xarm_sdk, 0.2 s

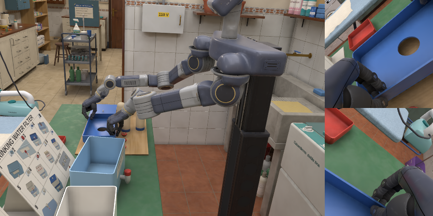R 635 -397 69, 0 0 -100, 100 -2 0, 0, tips 15 40 124, 23 53 125, 6 53 125, -10 41 57, -21 40 52. L 482 -203 69, 0 0 -100, -100 2 0, 0, tips 15 -40 124, 25 -53 126, 6 -53 125, -10 -42 57, -22 -41 52. Base. Camera 405 1115 740, -11 -92 -37, -99 9 6
right.set_servo_cartesian([635.1, -396.8, 69.0, -179.8, 0.2, 88.7])
right.set_gripper_position(0)
right.move_thumb(14.9, 39.8, 123.6)
right.move_index(22.8, 53.0, 124.7)
right.move_middle(5.6, 53.0, 124.7)
right.move_ring(-10.3, 41.4, 56.9)
right.move_little(-21.5, 40.5, 51.5)
left.set_servo_cartesian([481.9, -203.0, 68.8, 180.0, 0.0, -91.1])
left.set_gripper_position(0)
left.move_thumb(15.4, -39.8, 124.3)
left.move_index(24.8, -52.5, 125.9)
left.move_middle(5.9, -53.0, 125.0)
left.move_ring(-10.1, -41.8, 56.6)
left.move_little(-21.7, -41.5, 51.6)
base.move(0.0, 0.0, 0.0)

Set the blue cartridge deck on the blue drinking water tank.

right.set_servo_cartesian([634.1, -397.4, 114.8, -179.7, 0.1, 88.2])
right.set_gripper_position(4)
right.move_thumb(17.2, 54.9, 117.3)
right.move_index(21.5, 46.5, 122.0)
right.move_middle(5.3, 45.8, 121.2)
right.move_ring(-10.5, 41.6, 56.7)
right.move_little(-21.1, 40.5, 51.4)
left.set_servo_cartesian([482.0, -202.1, 114.0, 179.9, 0.0, -91.6])
left.move_thumb(17.2, -56.2, 117.5)
left.move_index(21.7, -42.6, 121.9)
left.move_middle(5.4, -45.4, 121.2)
left.move_ring(-10.4, -42.0, 56.3)
left.move_little(-21.7, -41.5, 50.6)
